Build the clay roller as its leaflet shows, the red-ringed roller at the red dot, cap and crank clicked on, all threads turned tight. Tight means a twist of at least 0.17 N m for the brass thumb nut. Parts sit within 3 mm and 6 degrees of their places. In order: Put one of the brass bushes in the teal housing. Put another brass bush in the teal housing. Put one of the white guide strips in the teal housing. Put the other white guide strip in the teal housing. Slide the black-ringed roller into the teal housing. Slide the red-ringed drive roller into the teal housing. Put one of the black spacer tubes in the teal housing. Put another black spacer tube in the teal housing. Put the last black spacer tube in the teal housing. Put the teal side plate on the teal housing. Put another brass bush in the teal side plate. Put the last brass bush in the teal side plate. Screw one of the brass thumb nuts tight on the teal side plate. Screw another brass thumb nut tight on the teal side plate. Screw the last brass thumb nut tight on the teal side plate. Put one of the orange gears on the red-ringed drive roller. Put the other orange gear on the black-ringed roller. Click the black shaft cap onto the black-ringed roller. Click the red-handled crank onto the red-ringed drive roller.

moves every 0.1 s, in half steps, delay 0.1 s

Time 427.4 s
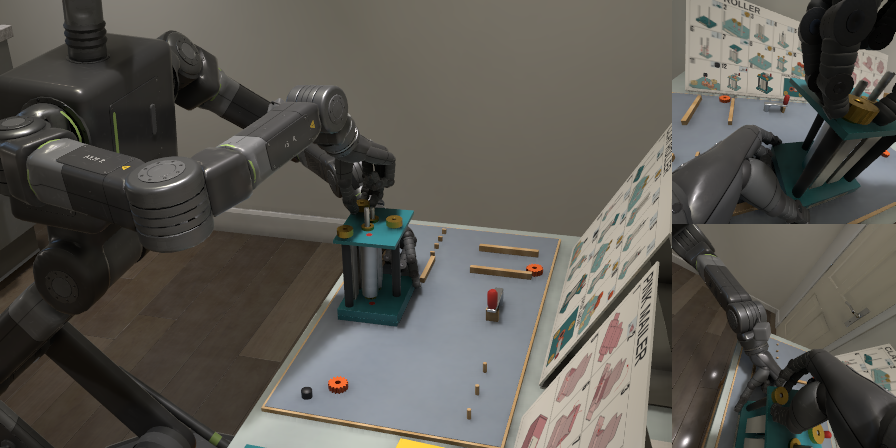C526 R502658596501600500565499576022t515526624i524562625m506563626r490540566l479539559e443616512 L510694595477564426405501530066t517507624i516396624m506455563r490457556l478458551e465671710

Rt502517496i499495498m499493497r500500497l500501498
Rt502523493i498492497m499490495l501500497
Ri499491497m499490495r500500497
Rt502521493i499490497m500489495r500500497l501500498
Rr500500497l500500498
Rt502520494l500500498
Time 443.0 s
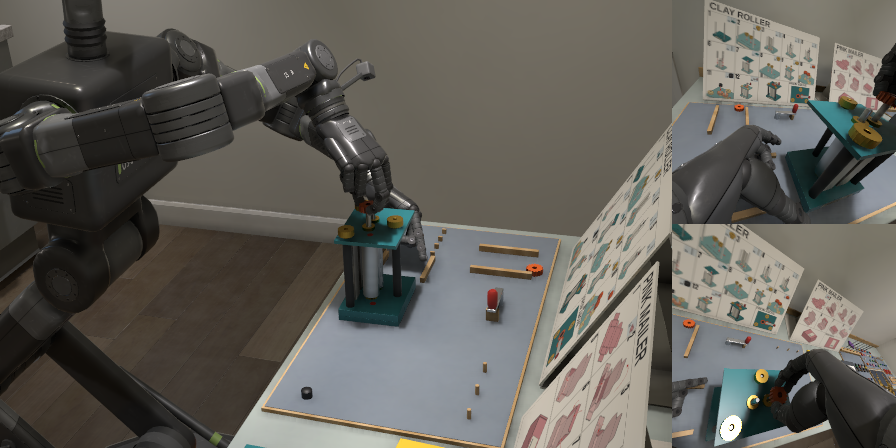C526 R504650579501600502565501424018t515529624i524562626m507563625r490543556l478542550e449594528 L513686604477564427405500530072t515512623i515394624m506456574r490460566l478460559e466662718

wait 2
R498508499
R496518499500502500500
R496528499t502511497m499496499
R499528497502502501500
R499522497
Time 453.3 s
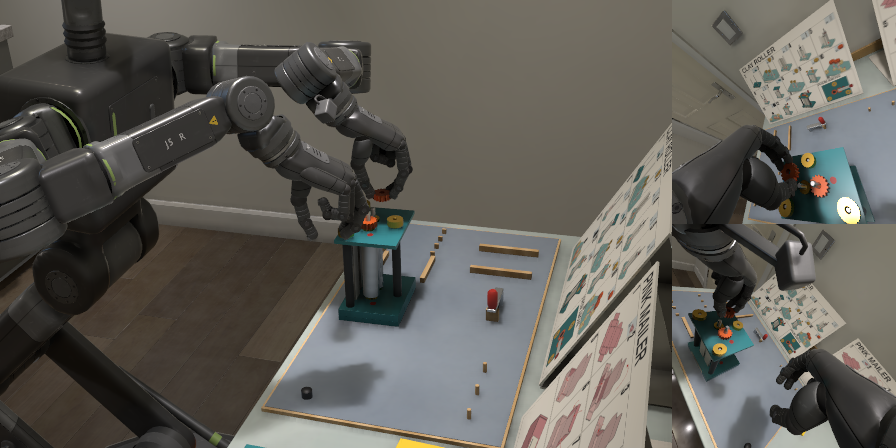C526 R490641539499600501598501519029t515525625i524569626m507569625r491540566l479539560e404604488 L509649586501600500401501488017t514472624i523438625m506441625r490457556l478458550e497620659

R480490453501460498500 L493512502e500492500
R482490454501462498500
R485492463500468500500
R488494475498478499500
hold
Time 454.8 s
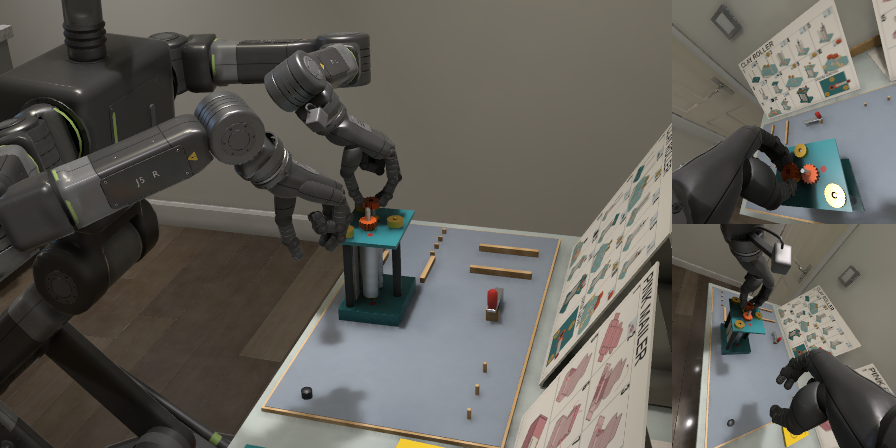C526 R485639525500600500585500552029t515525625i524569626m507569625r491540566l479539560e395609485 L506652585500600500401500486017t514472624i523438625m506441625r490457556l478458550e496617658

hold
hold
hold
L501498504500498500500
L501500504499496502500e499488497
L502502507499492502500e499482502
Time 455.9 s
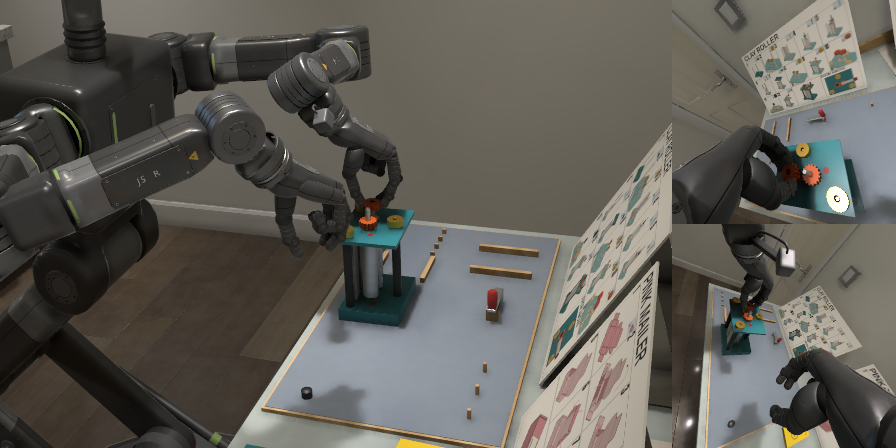C526 R485639526500600500585500552029t515525625i524569626m507569625r491540566l479539560e395609485 L507653587499600499402498480017t514472624i523438625m506441625r490457556l478458550e497614660

Le500494500
L499500502
hold
hold
hold
L497508501e499496497
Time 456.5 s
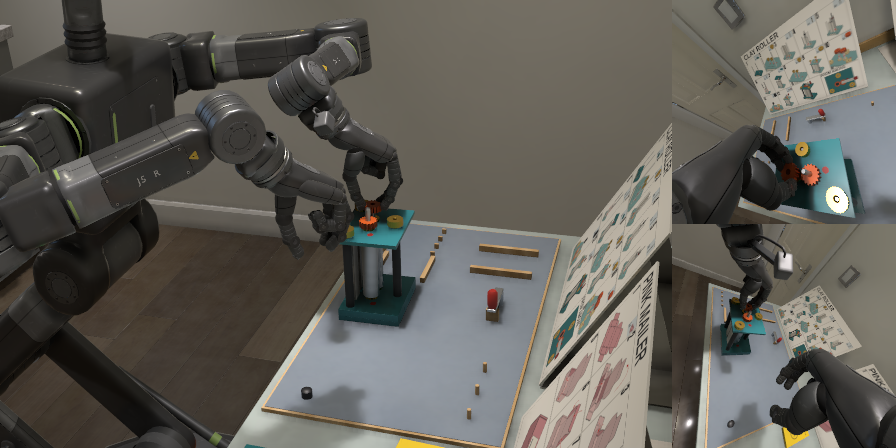C526 R486639526500600500585500552029t515525625i524569626m507569625r491540566l479539560e396609485 L507654587499600499402498480017t514472624i523438625m506441625r490457556l478458550e496612660

L497516503e499492502
L497518503e499492502
L499512504e499490502
Le499492497
hold
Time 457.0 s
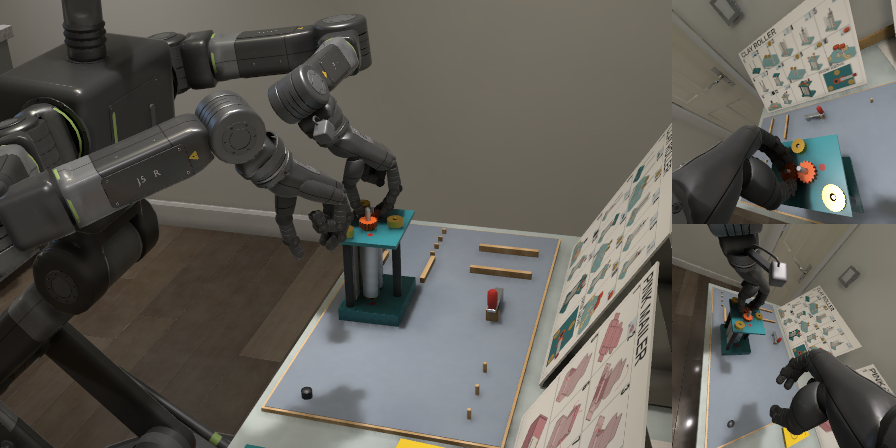C526 R486639526500600500585500552029t515525625i524569626m507569625r491540566l479539560e396608485 L506657587499600499402498480017t514472624i523438625m506441625r490457556l478458550e496611660

hold
hold
Lt500495499i500503499m500503499e499492502
L499496502t501500500i500501500m500501500
Lt500501500i500499500m500499500
Lt500501500i500498500m500498500
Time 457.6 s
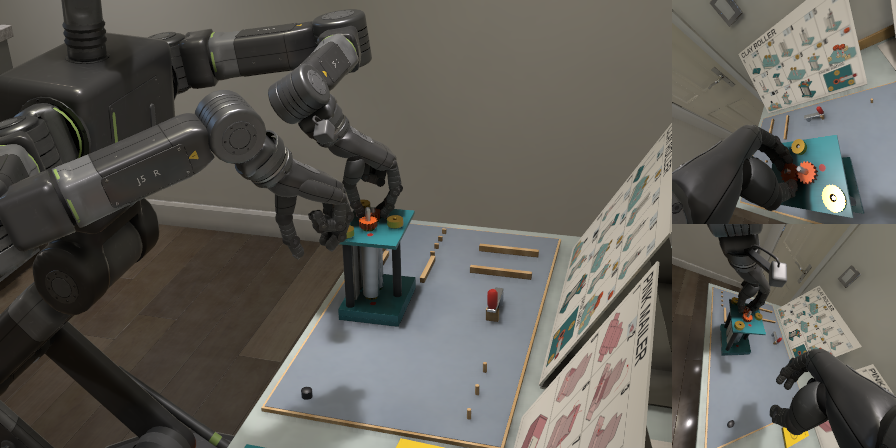C526 R486639526500600500585500552029t515525625i524569626m507569625r491540566l479539560e396608485 L506657587499600499402499480019t514473624i524438625m506440625r490457556l478458550e496609660

Lt500501500i500497500m500497500
Lt500502500i500497500m500497500
Lt500503500i500497500m500497500
Lt500501500i500497500m500494500r500500503l500501503
Lr500501503
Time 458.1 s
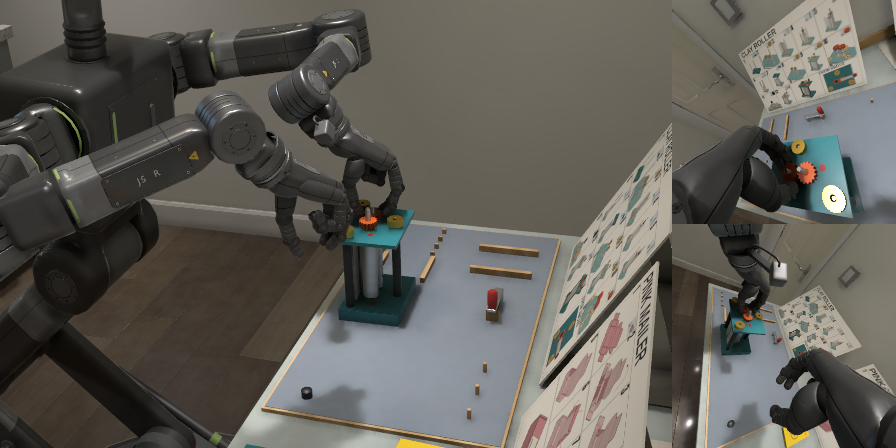C526 R486639526500600500585500552029t515525625i524569626m507569625r491540566l479539560e396608485 L507657587499600499402498480026t515476624i524434625m506436625r490457556l478458551e496609660

R497504503i500499499m500499500 Li500498500r500502507l501502506
R496518501 Lr500501503l500501503
R492544499 Lr500500502
R489572496 Lr500500502l500500502
R487594495500498500500
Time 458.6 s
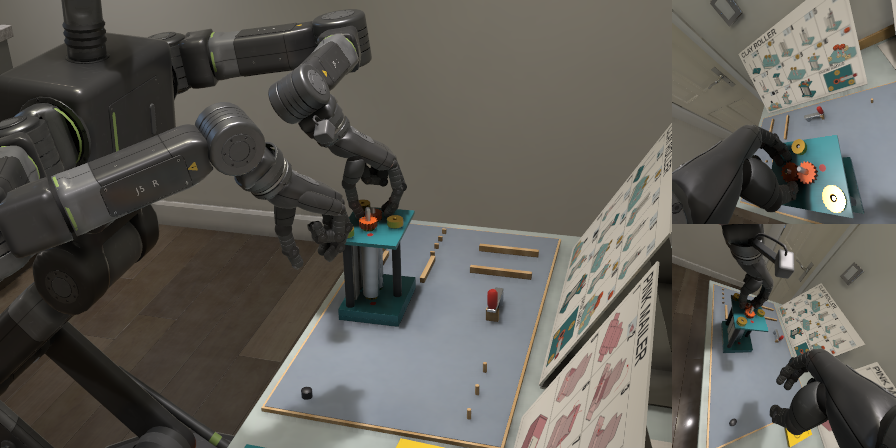C526 R485645526500600500585500552028t515525625i524568625m507568625r491540566l479539560e395610484 L507657587499600499402498480029t515476624i524431625m506431625r490459561l478460556e496609660

R486608493e479532495
R486612493e478528497 Lr500500502l501500502e499490497
R484614492 Lr500500502
R484606492
R483606494 Lr500501501l500500501
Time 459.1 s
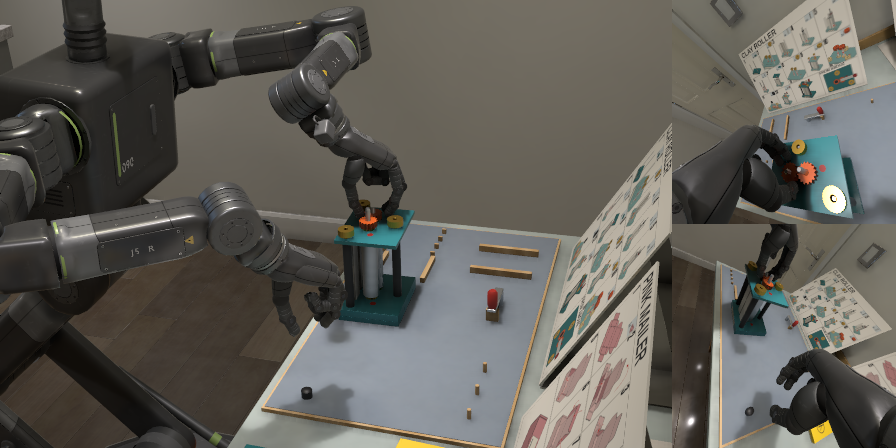C526 R482670523500600500585500553028t515525625i524568625m507568625r491540566l479539560e390617483 L507657587499600499402499480029t515476624i524431625m506431625r490459565l479461559e496608660

R487590495 Lr500501501
R491566497
R494538498
hold
hold
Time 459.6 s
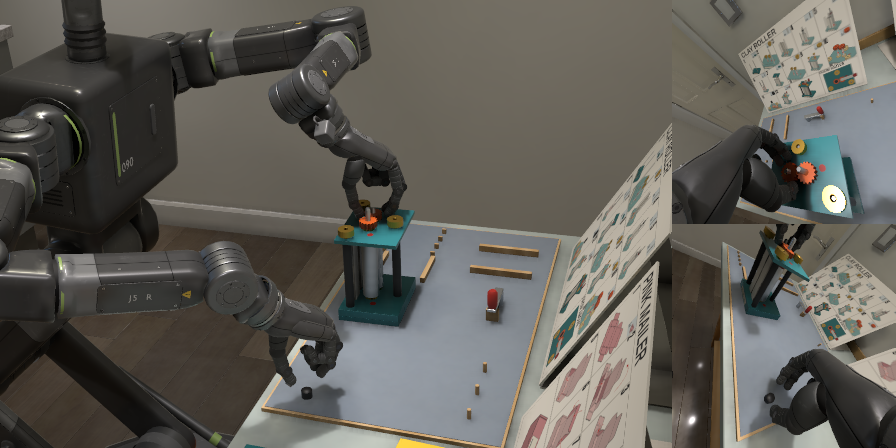C526 R479688522500600500585500553028t515525625i524568625m507568625r491540566l479539560e388623483 L507657587499600499402498480029t515476624i524431625m506431625r490460566l478461560e496608660

hold
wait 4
R499510502498500499500
R501522503498502499500
R499534502
R499532502t500503500i500499500m500498500
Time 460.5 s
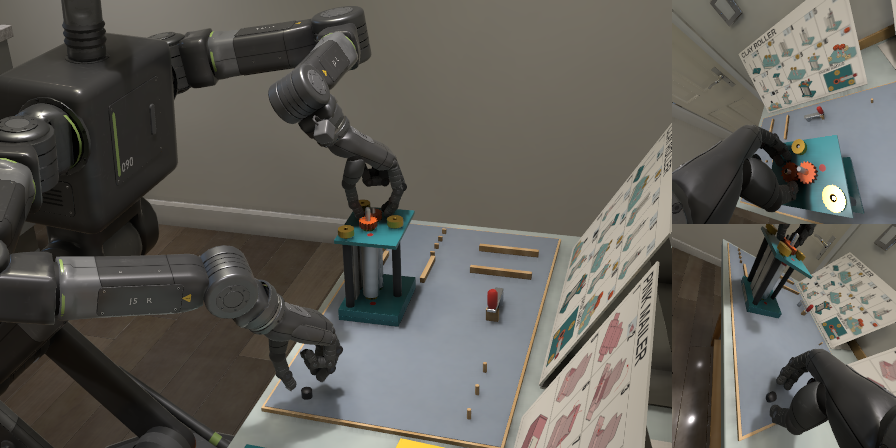C526 R479690522500600500585500552028t515525625i524568625m507568625r491540566l479539560e388624483 L507657587499600499402498480029t515476624i524431625m506431625r490460566l478461560e496608660

R499522502t500506500i500497500m500495500
R499510502
R499502504t500505500i500497500m500495500
Rt500505500i500497500m500495500
Rt500505500i500497500m500495500
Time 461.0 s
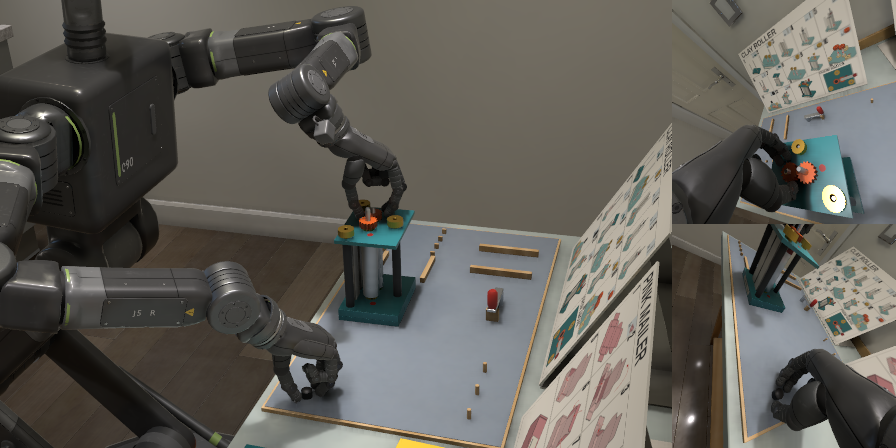C526 R480695522500600500585500552019t515531625i524565625m507563625r491540566l479539560e389625483 L507657587499600499402498480029t515476624i524431625m506431625r490460566l478461560e496608660

Rt500505500i500497500m500495500
Rt500505500i500496501m500495500
Rt500501500m500495500
Rm500500499
Rt500507498i500499499m499498499r500500499l500500499
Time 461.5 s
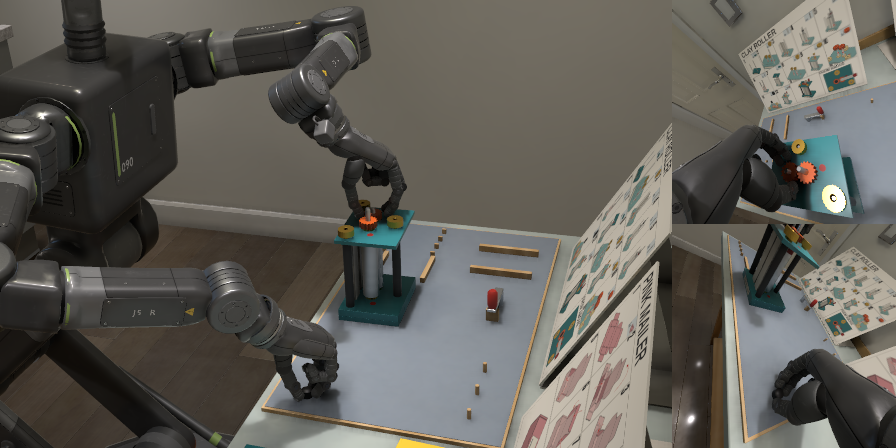C526 R480695522500600500585500552010t515534625i524561626m507557626r491540566l479539560e389625484 L507657587499600499402498480029t515476624i524431625m506431625r490460566l478461560e496608660

Rt501512496i499498498m499497498r500500497l500500498
R499494502t501515495i499496498m499494498l501500497 L499494504
R499486504t501512496i499494498r500500497e503490499 L497486503e496488499
R504468514t501510497i499492498r500500497l501501497 L500472506498502499500e497478503
R511446529 L502458511501506498500e497472514
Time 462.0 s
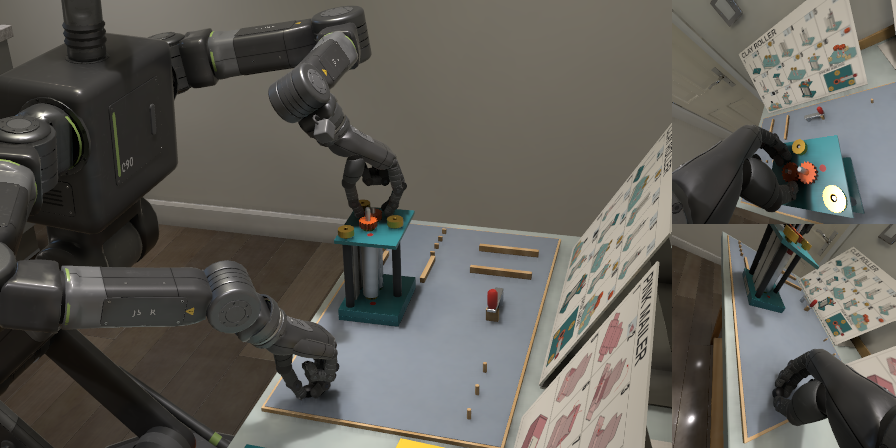C526 R480694522500600500585500552006t515538624i524563626m506555625r491540563l479539557e389625483 L507656587499600499402498480029t515476624i524431625m506431625r490460566l478461560e496607661

R520428551i498491497m500499499r500500497l500500498 L506456525501516498500e499474534
R530418572500498500500r499500497l500500498 L510464539500526500500e501482558
R536416586 L515478550500536500500e503492584
R537416593r500501497l500500498 L517484555500540500500
R537418593500498500500 L517486555500540500500
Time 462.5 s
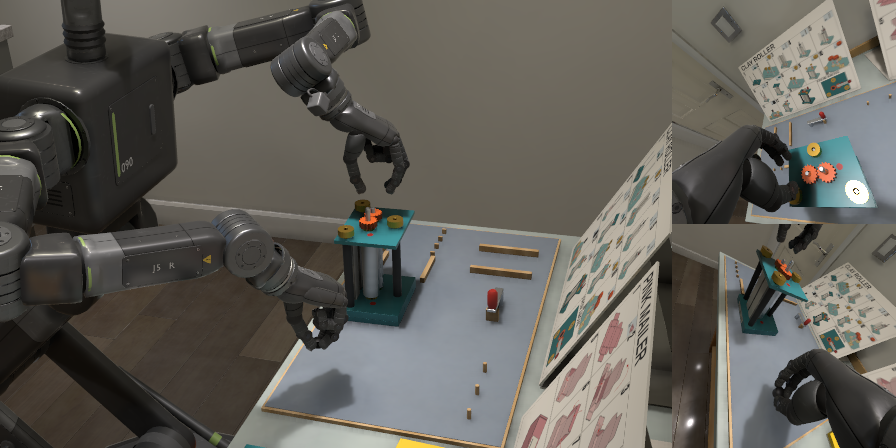C526 R485679534500600500585500553005t515538624i524562626m505554624r490540559l479540554e397620484 L508648593499600499400499495029t515476624i524431625m506431625r490460566l478461560e496602671

R536418591l500501498 L517488555500540500500
R537418589500498500500 L515488554500540500500
R539418590m501500500r499501499e582458537 L517488555500540500500
R539420594e584454544 L516488556498540499500
R537422595500498500500e580452549 L516488556498540499500
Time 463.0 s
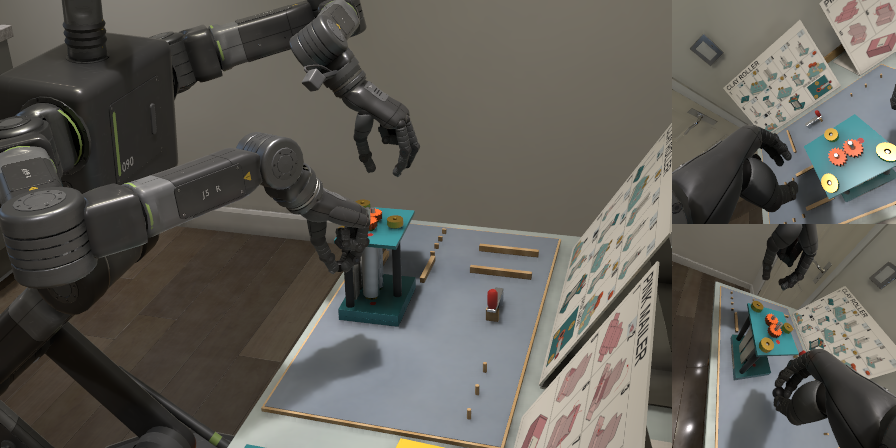C526 R493660555500600500584500554005t515538624i524562626m506554624r490541557l478541551e415612491 L512646605499600500404499528029t515476624i524431625m506431625r490460566l478461560e493604692

R539432596r500502499l500501499e578456555 L515488556500540500500
R540446599e581462564 L516488552500540500500
R539474596501498498500e575474564 L516488552500540500500
R533506583e563494556 L518490553500540500500
R523522557 L518486553501540498500
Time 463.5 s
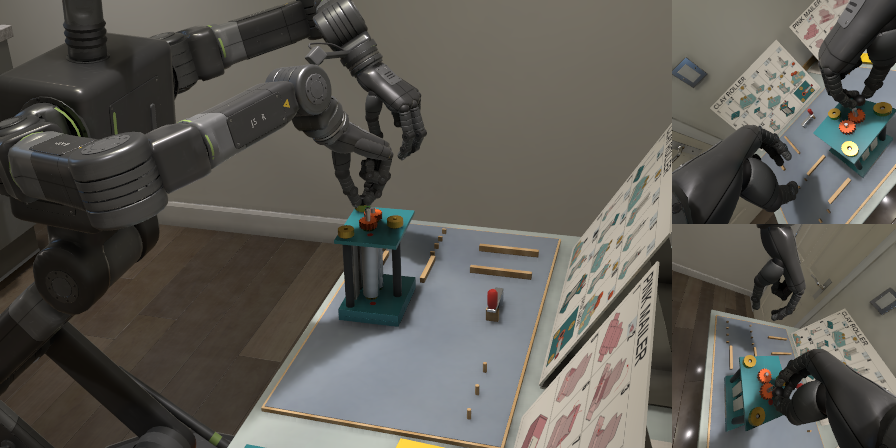C526 R503646578500600499584501555005t515538624i524563626m506554624r490543556l478542551e433603504 L516644618499600499418499558029t515476624i524431625m506431625r490460566l478461560e487608710

R511528529 L516488552501542498500
R503520510t502509497i498490497m500501501 L514488551501542498500
R497510501500500500500 L514486551500542500500
R496502499 L514488551500540500500
L516488550498538499500
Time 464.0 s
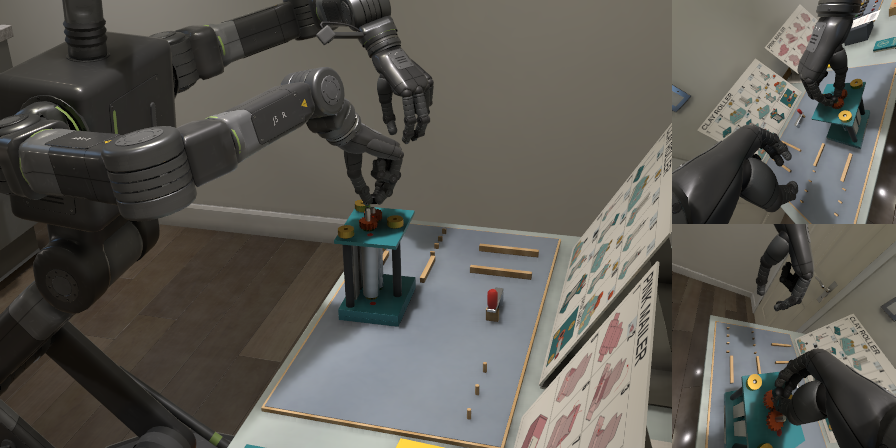C526 R506651586500600500584500555005t515538624i524563626m506554624r490543555l478542550e439604510 L520641629500600500439500579029t515476624i524431625m506431625r490460566l478461560e479611721

L513490543498534499500
L508492530500526500500
L503494516501516498500
L500496506
hold
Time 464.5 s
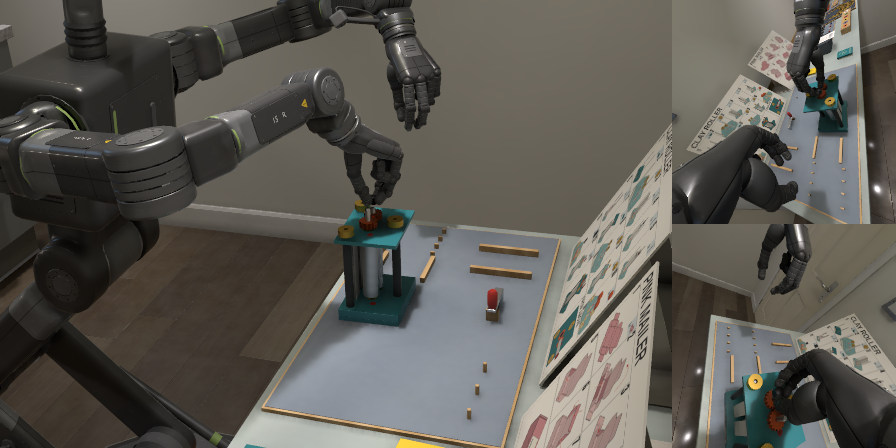C526 R506651587500600499583501555005t515538624i524563626m506554624r490543555l478542550e439604510 L523640639499600499462501592029t515476624i524431625m506431625r490460566l478461560e476613725

hold
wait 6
R498498495 L496496494
hold
L496496494502500501500
hold
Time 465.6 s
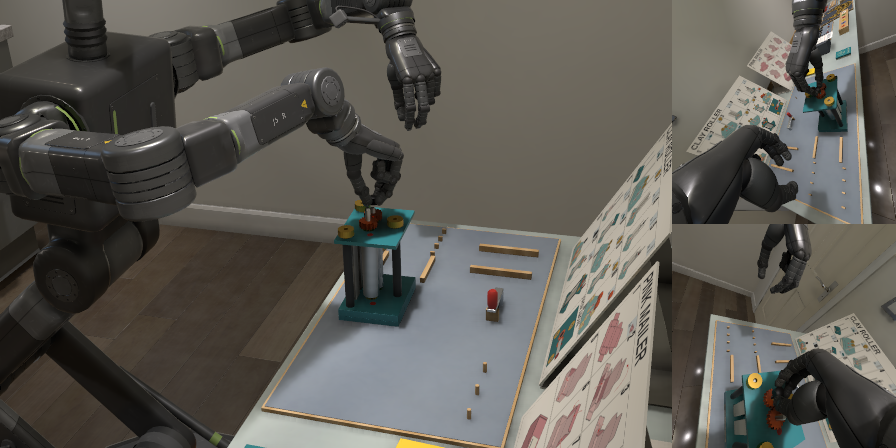C526 R506651586500600499583500555005t515538624i524563626m506554624r490543555l478542550e439604509 L523639639500600499463501593029t515476624i524431625m506431625r490460566l478461560e476613725

L498498499
hold
R497498497502500501500
R495498490504500501500
R494498487506500502500
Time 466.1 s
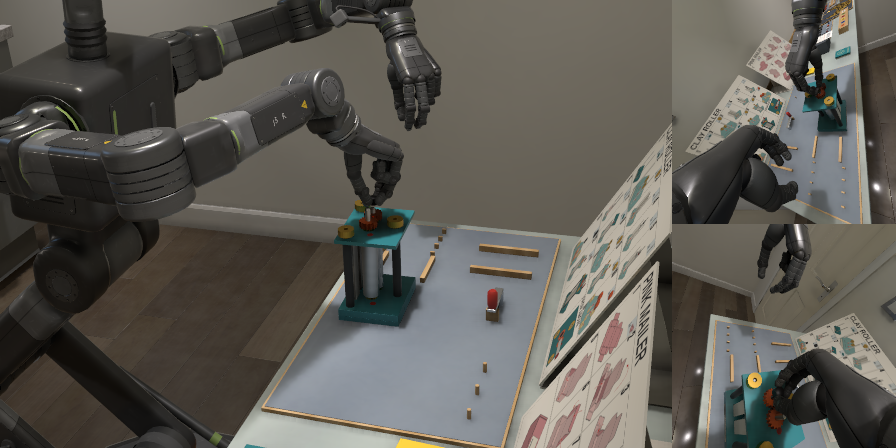C526 R506651586500600499583500555005t515538624i524563626m506554624r490543555l478542550e439604509 L523639640500600500463500593029t515476624i524431625m506431625r490460566l478461560e477613725

R495498490
hold
hold
hold
Rt501508498
hold
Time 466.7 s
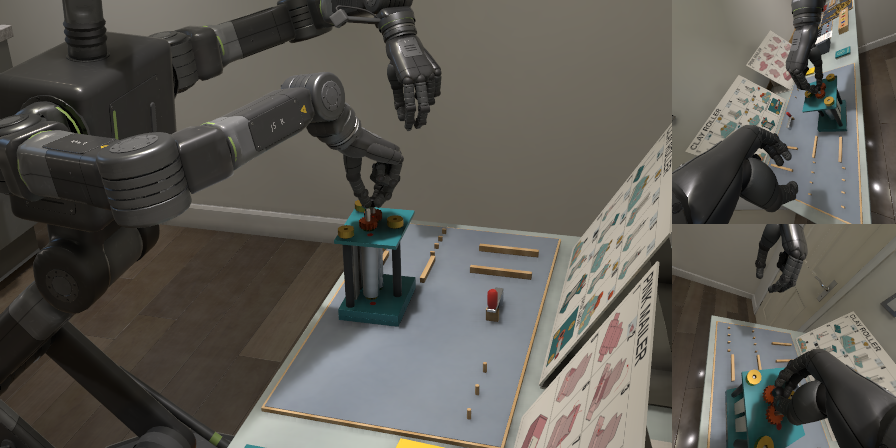C526 R506651584499600502583500555005t515538624i524563626m506554624r490543555l478542550e438605508 L523639639500600500463500593029t515476624i524431625m506431625r490460566l478461560e477613725

hold
R498500499502500501500
R500502500501500503500
R500504500
R497506501502500501500
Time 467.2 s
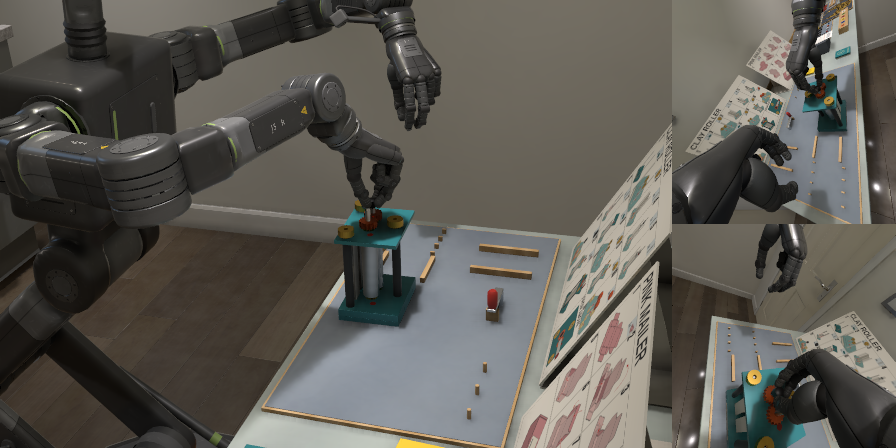C526 R506652584498600502583500555005t515538624i524562626m506554624r490543555l478542550e438606508 L523639639500600500463500593029t515476624i524431625m506431625r490460566l478461560e477613725

R496506501
R496506499
R498502499500500500500
R498500499
hold
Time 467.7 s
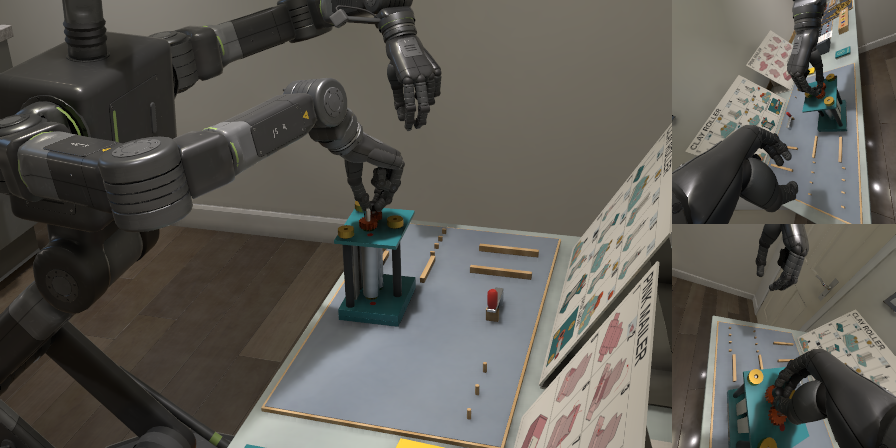C526 R506653585498600503583500555005t515538624i524562626m506554624r490543555l478542550e438607508 L523639639500600500463500593029t515476624i524431625m506431625r490460566l478461560e477613725

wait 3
R497500497
hold
R496502499
hold
hold
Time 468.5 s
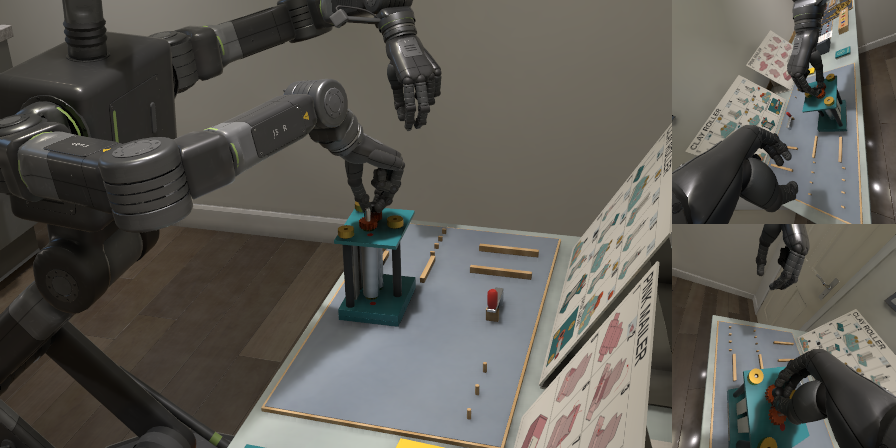C526 R506654585497600503583500555005t515538624i524562626m506554624r490543555l478542550e438607508 L523639639500600500463500593029t515476624i524431625m506431625r490460566l478461560e477613725

hold
Rt501506498i498492498
R499496497t500502499i499497499
Rt500499500i500501500
Rt500499500i500501500m500502500
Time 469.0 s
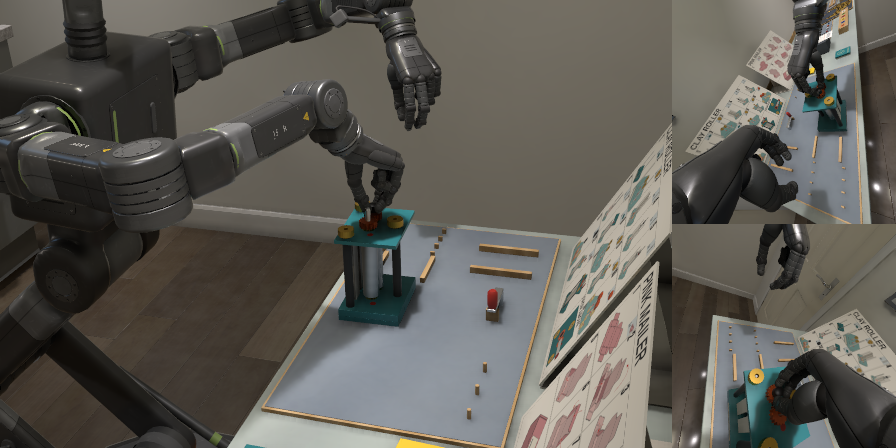C526 R506654585497600503583501555006t515537624i524563626m506554624r490543555l478542550e438607508 L523639639500600500463500593029t515476624i524431625m506431625r490460566l478461560e477613725

Rt500498500i500502500m500503500
Rt500497500i500502500m500504500
Rt500493500i500505499m500508500r500499501l500499501
Rt500493500m500508501r500499502l501497503
Ri500501500r500498506l500499504
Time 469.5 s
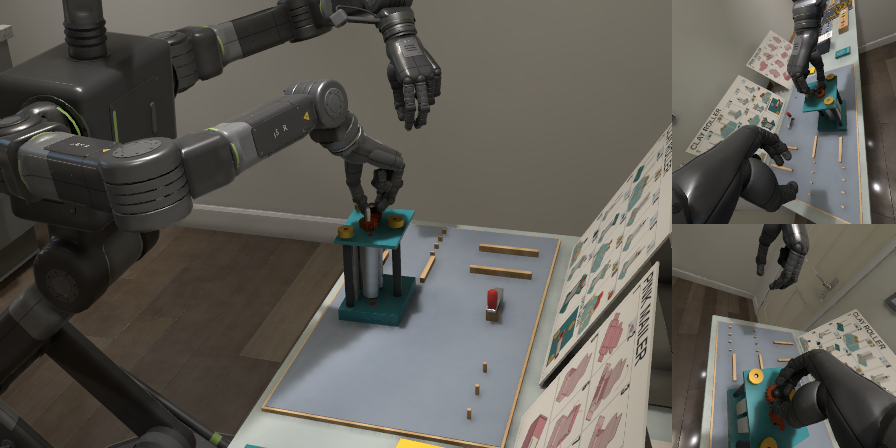C526 R506654585497600503583501555017t515532624i524568625m506560624r490543556l478541551e438607508 L523639639500600500463500593029t515476624i524431625m506431625r490460566l478461560e477613725

Ri500498500m500503501r500499504l501498504
R496494499i500496500r500499507l501499505
R496486499
R499480502499500497500t500505500i500495500m500495500r500499505l500500504
R502478505i500495500
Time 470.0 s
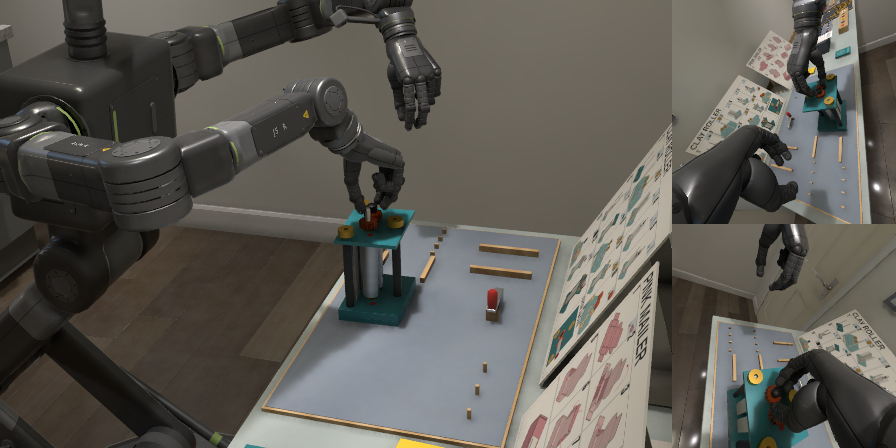C526 R506653585497600503583500555021t515529624i524565625m506565625r490541564l479539558e438607508 L523639639500600500463500593029t515476624i524431625m506431625r490460566l478461560e477613725

R505484510497500497500i500495500m500494500
R504490512495500496500t500504500i500495500m500494500
R505494510495500496500t500504500i500495500m500495500
Rt500504500i500495500m500494500
Rt500504500i499495500m500494500
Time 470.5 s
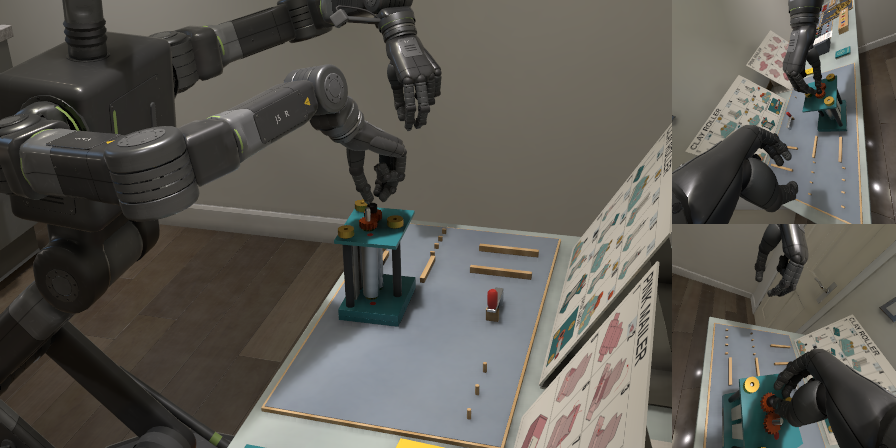C526 R508650587500600500583500555006t515536624i524557625m506556626r490540566l478539560e440605510 L524639640500600500463500593029t515476624i524431625m506431625r490460566l478461560e477613725

Rt500504500i499495500
Rt500504500i500495500
Rt500503500i500497500
R496500499t501506498i499497499m500497498r500500499l500500499
R496506499t501513495i498493497m499493496r500500497l501500497
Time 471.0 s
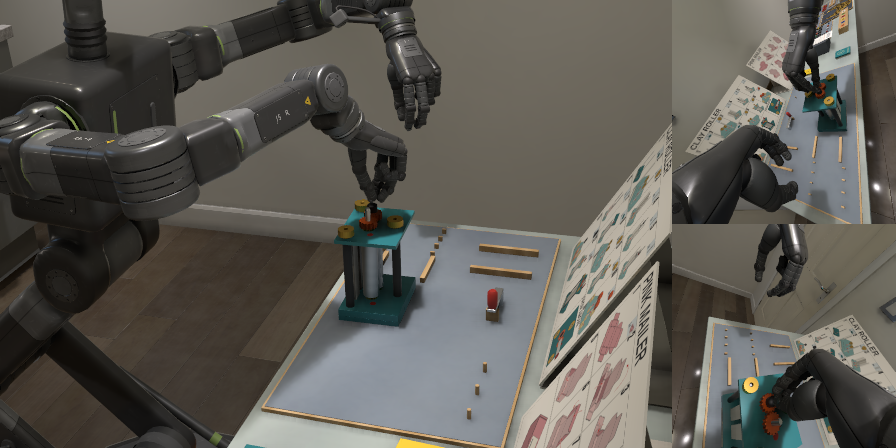C526 R508650587500600500584500555000t515540625i524551626m506551626r490540566l478539560e440604510 L523639639500600500463500593029t515476624i524431625m506431625r490460566l478461560e477613725

R496508499t502520491i497490495m499490494
R498504499t501512496i499494498m500494497r500500497l501501497
Rt500502500i500499500m500499500r500500497l501501497
Rr500500497
Rt500502499m499499499r500500497l500500498
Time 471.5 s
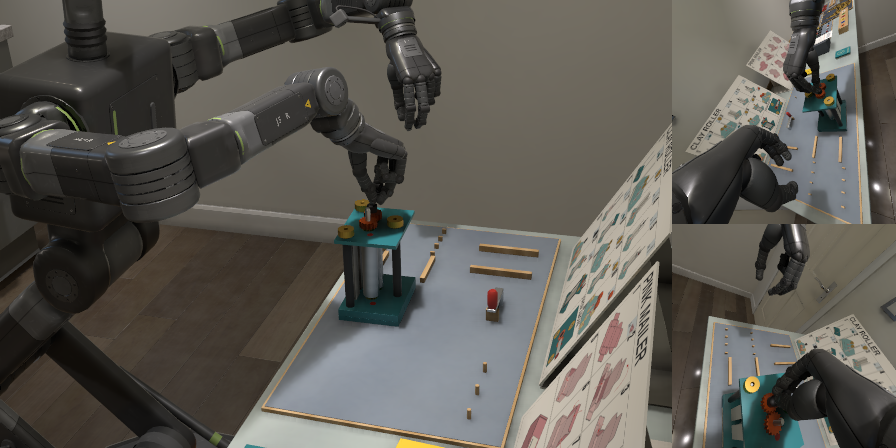C526 R508651587500600500583500555000t515542624i524551626m506550625r490540562l479540555e440605510 L523639639500600500463500593029t515476624i524431625m506431625r490460566l478461560e477613725

Rt500502499m500499499r500501499l499500499
Rl499500500
R496502499l500500501
R496508499
R496514499
R497518497t501509497i499495498m499495498
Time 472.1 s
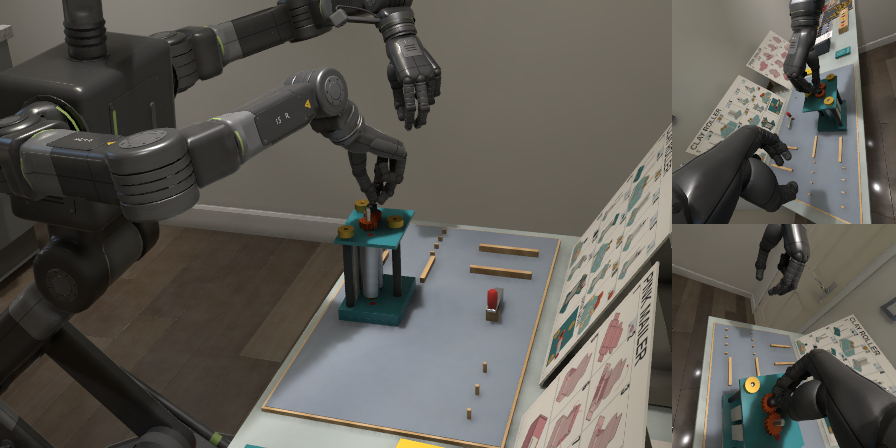C526 R508651587501600500583499555000t515543624i524551626m506550625r490541560l479540555e440605510 L523639640500600500463500593029t515476624i524431625m506431625r490460566l478461560e477613725

R497524497t502516493i498491496m499492496r499501499l500501499
R499528497t502518492i497490496m499491495r499501498l500501498
R499530497r500501497
Ri497491496l500501498
R501532498t502515493r500501498l500501498
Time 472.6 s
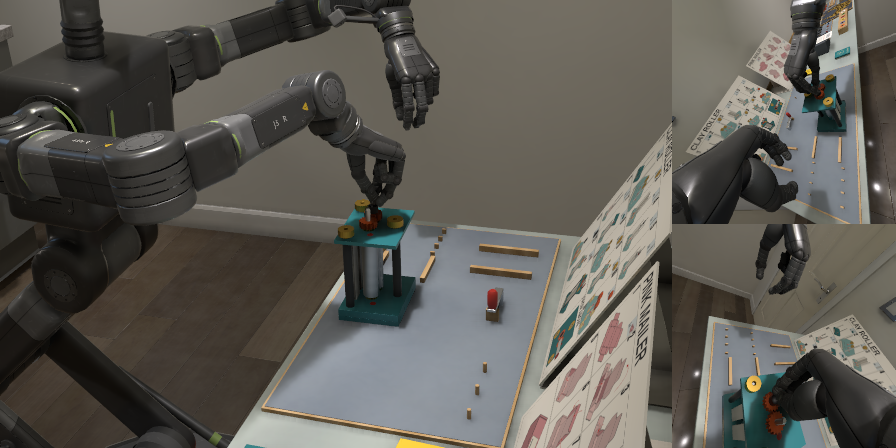C526 R507652587501600501583499555000t515546622i524550625m505549624r490542558l478541553e440606510 L523639639500600500463500593029t515476624i524431625m506431625r490460566l478461560e477613725

R503534499t502514493i498491496m500493496
Rr499501498
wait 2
Rm501493496
hold
R504502499500500500500
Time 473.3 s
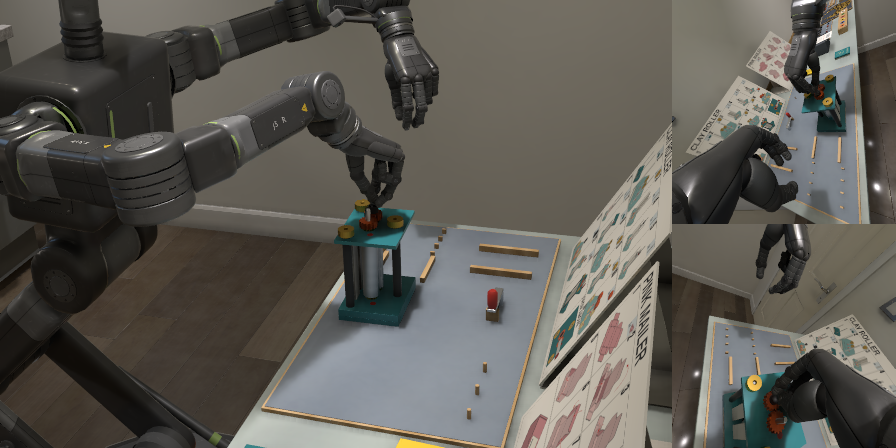C526 R507652587501600501583499555000t515547621i525549625m503548624r489543556l478542551e440606510 L522639639500600500463500593029t515476624i524431625m506431625r490460566l478461560e477613725

R504510499499500502500t503514495i496492497m502494497
R504516501t503514495
R500510500
R494494498
R493484495t501504498i498496497m501499498r500499502l500499501
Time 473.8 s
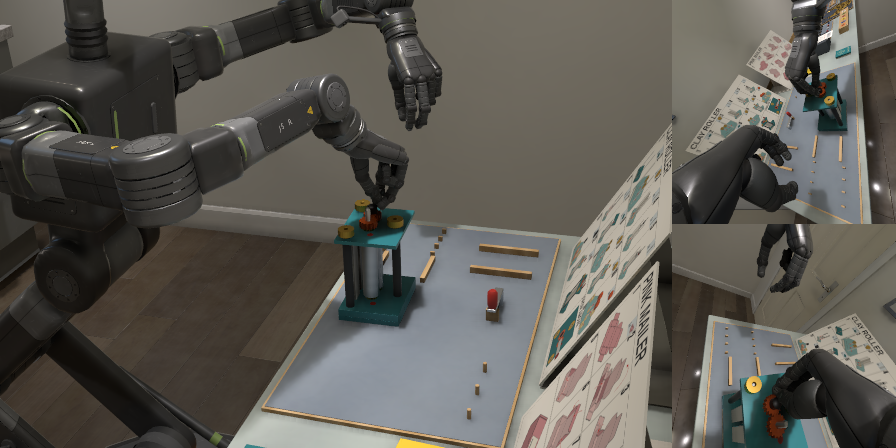C526 R508654587500600500583500555000t515550621i524551626m505547624r489543556l478542551e440607510 L524640640499600500463500593029t515476624i524431625m506431625r490460566l478461560e477613725

R494480498t500488502i500507500m500510501r501498506l501499503
Rt499478502i502516501m500519501l501498507
R498492499t499477503i502514501m501518502r500499508l501498506
Ri500510500
Rr500499503l500499502
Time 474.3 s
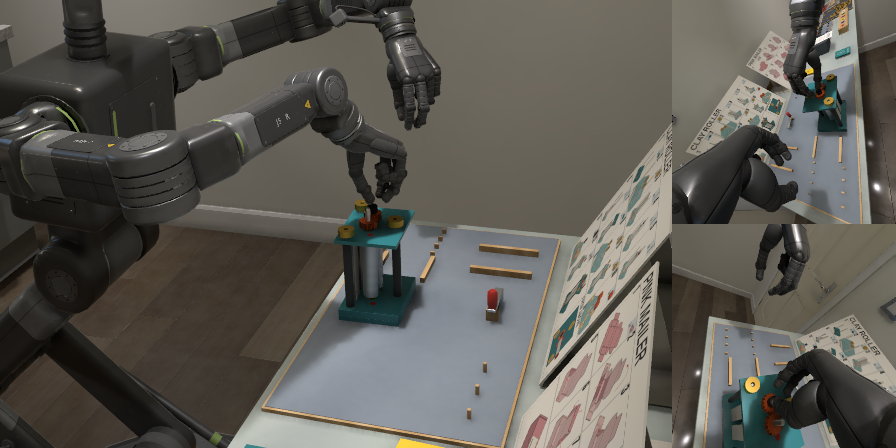C526 R508651587500600500583500555016t515532623i526564626m505563625r490541562l479540557e440606510 L523639639500600500463500593029t515476624i524431625m506431625r490460566l478461560e477613725

Ri498501499r500500501l500500502
R498498499t500500501i499499500
Ri499499500
Rt500501500
hold
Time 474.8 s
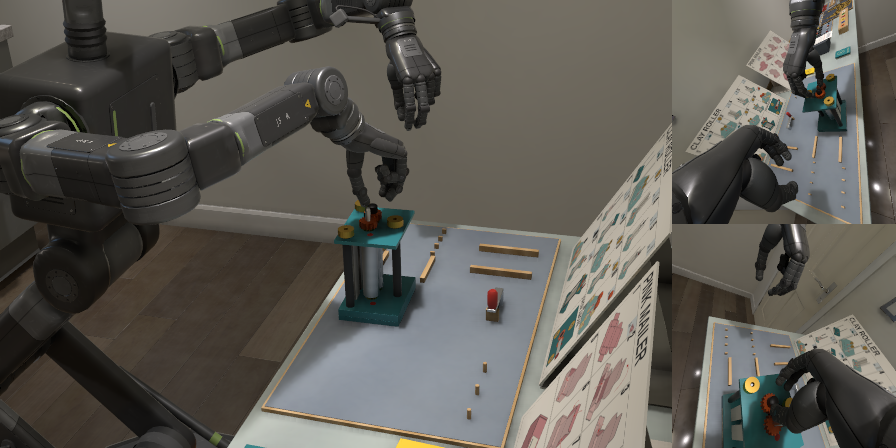C526 R508651587500600500583500555025t515527625i523567626m506567625r490540566l478539560e440606510 L523639639500600500463500593029t515476624i524431625m506431625r490460566l478461560e477613725

hold
R495504496
R492510493
R491514490
R490514492t500502500i500496500m500497500
R492512493t500504500i500493500m500495500
R495508496t500504500m500495500
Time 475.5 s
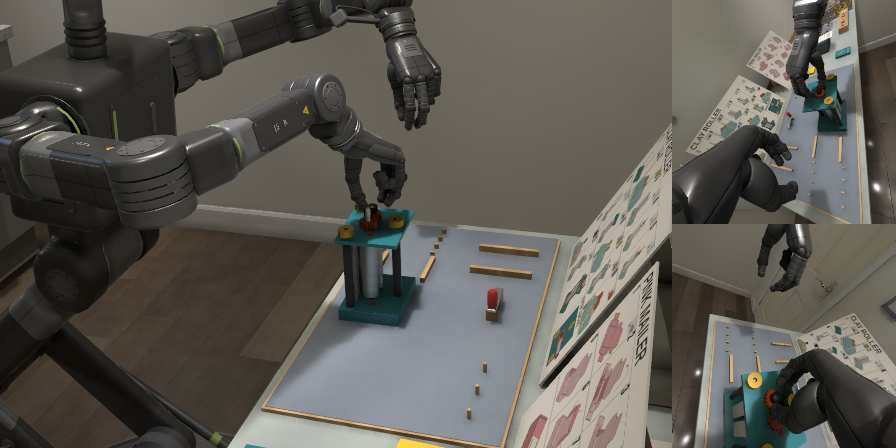C526 R507653586501600500583499555024t515527624i523566626m506567626r490540566l478539560e439607509 L523639639500600500463500593029t515476624i524431625m506431625r490460566l478461560e477613725

Rt500504500i500493499m500494500
Rt500504500i500493499m500495500
Rt500504500i500494500m500494500
Rt500499500i500499500m500494500
Rm500494500
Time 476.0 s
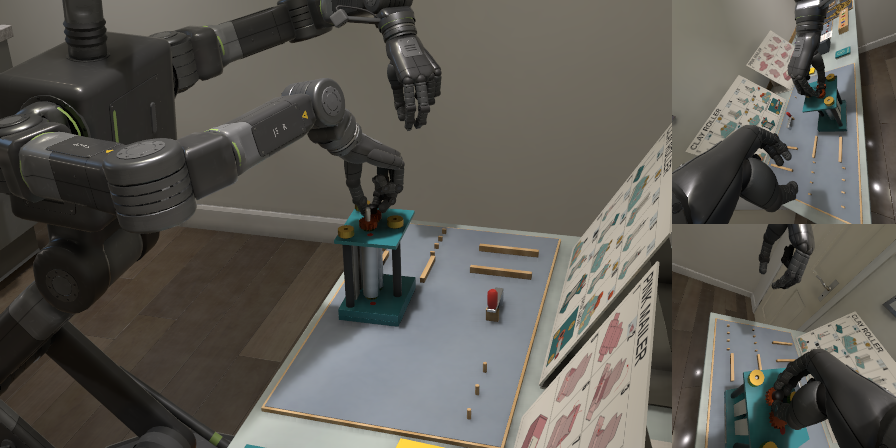C526 R506654586500600500583500555011t515532625i524558626m506558626r490540566l478539560e439608508 L523639640500600500463500593029t515476624i524431625m506431625r490460566l478461560e477613725

Rm500494500
Rt501507499i499494499m500498499l501500499
Rt501511497i499492498m500497497r500500497l501500497
Rt501513497i499491498m500497497
Rt501510497i499492497r500500497
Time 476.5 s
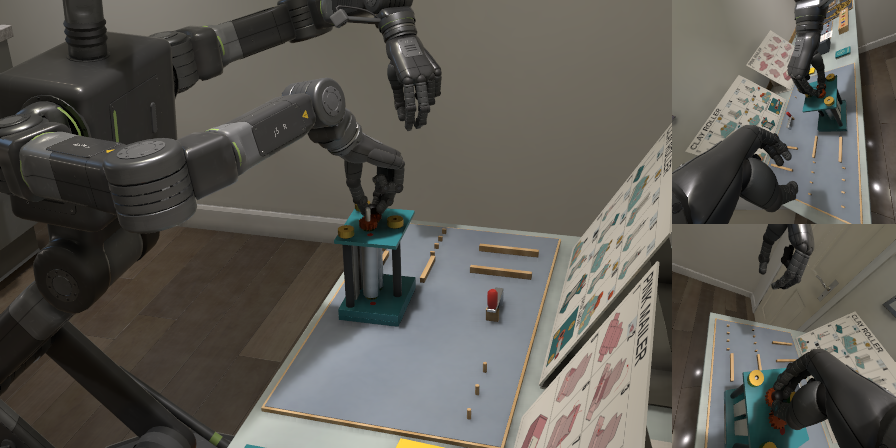C526 R507654586500600500583500555008t515532624i524557626m506554626r490540565l479539559e439608508 L524639640500600500463500593029t515476624i524431625m506431625r490460566l478461560e477613725

Rr500500497l501500497
hold
R496494499r500500497
Ri497493498r500500497l500500498
R496492499
R496490499500500500500t502510497i497492497r500501497l500500498
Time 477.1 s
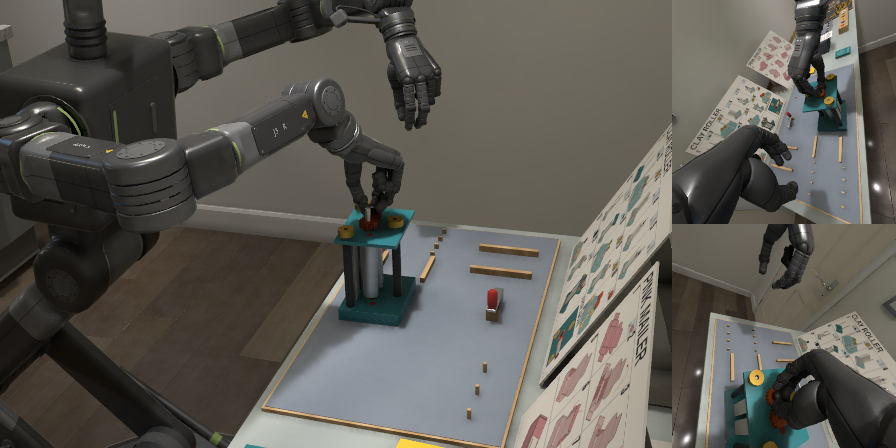C526 R506654585500600500583500555007t514533624i525557626m506554625r490540560l479539554e439608508 L524639639500600500463500593029t515476624i524431625m506431625r490460566l478461560e477613725

R496488499t502512497i498490497m499496498l500501498
Rt502513496i498489496m499495497
Rr499501499
R498494499l500501499
Rm500496498r500501499
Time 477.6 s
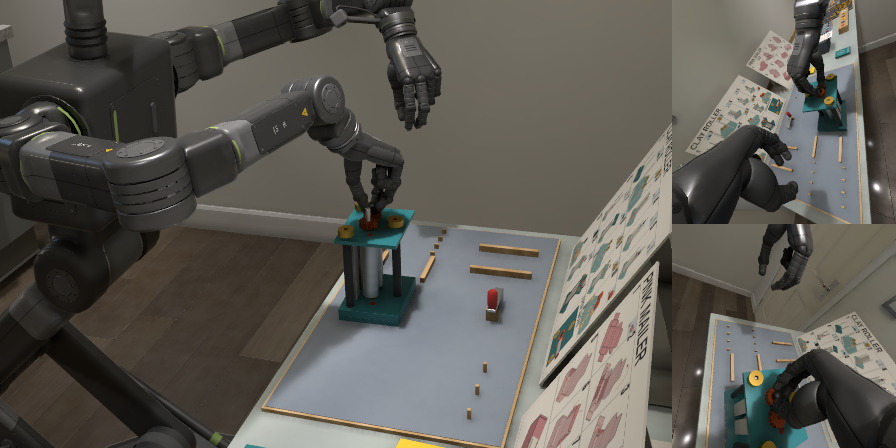C526 R506654585500600500583500555007t515534624i525557626m506554625r490541557l479540552e439607508 L524639639500600500463500593029t515476624i524431625m506431625r490460566l478461560e477613725

hold
hold
R496496499m500497499r499502500l500501500
R496500499
R496502499
R496504499t502509497i498492497m500498499
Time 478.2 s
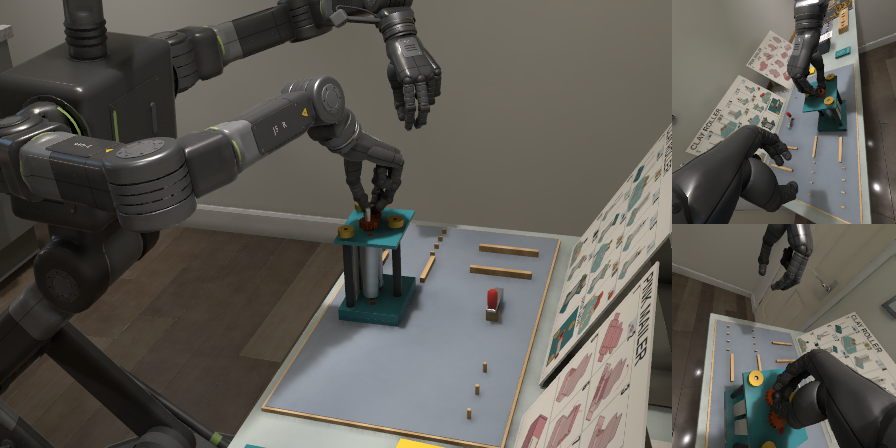C526 R506654586500600500583500555007t514534624i525557626m506554625r490543556l478542551e439607508 L523639639500600500463500593029t515476624i524431625m506431625r490460566l478461560e476613725

Rt501503499i499497499m500499499r500499500
Rt500499500i500501500m500501500
Rt500499500i500501500m500501500
Rt500498500i500502500m500502500
Rt500498500i500502500m500503500
Rt500495500i500507499m500508500r500500501l500499501
Ri499508499m500511500r500500503l501498503
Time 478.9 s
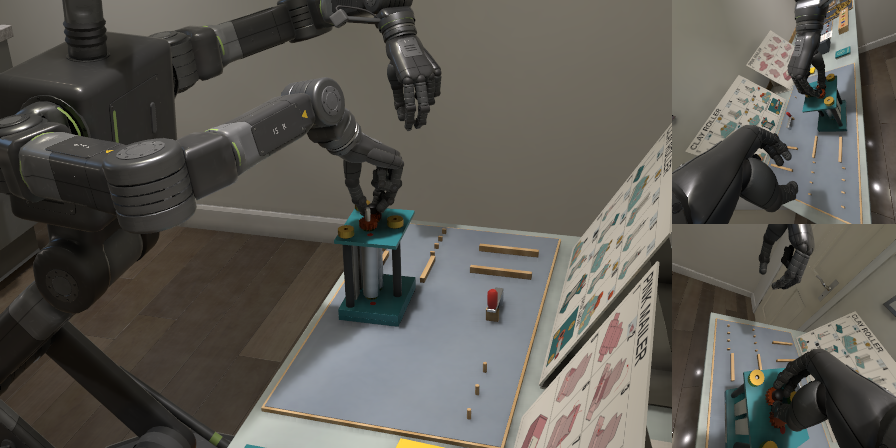C526 R506654585500600500583500555013t514531624i525560627m506557625r490542556l478542551e439608508 L523639639500600500463500593029t515476624i524431625m506431625r490460566l478461560e476613725

Rt501498500i499505499m500508500r500499503l501498506
Rm500503500r500498507l501499503
R498492499 L499502491500498500500t501498500i500501500m500501500
R498484499i500499500r500499505l500500502 L505508480500494500500t501493499i500503499m500504499r500500498l500500498
R494468492l500500503 L514522460500486500500t500498500i500501500m500501500r500499500l501500500
